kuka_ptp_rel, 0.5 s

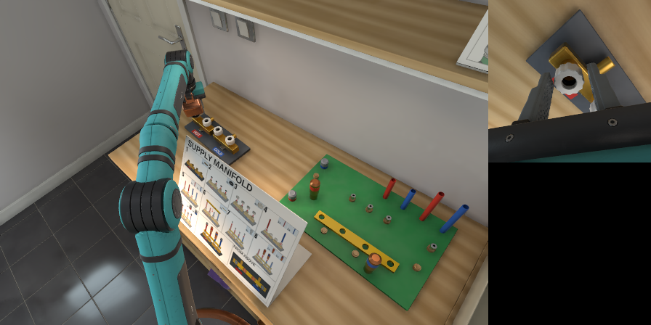R joints -51 28 65 0 87 167, 611 682 80, 0 0 -100, 90 -44 0, 43. Base. Camera 269 -177 833, 32 54 -78, 76 -64 -13

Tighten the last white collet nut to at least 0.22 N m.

PTP_REL {A1 -0.03, A2 -0.01, A3 -0.20, A4 0.06, A5 0.33, A6 -38.96}
